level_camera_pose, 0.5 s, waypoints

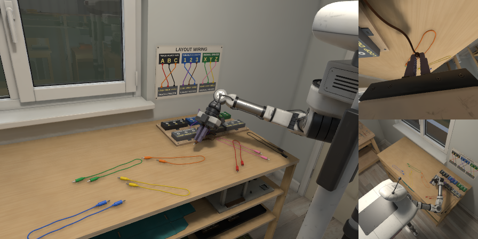R 127 537 979, -42 81 -41, 70 0 -71, 11. Base. Camera 616, 3 41 91, 100 -7 0
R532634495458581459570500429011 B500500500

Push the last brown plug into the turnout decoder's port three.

R539618537497600496584500446000
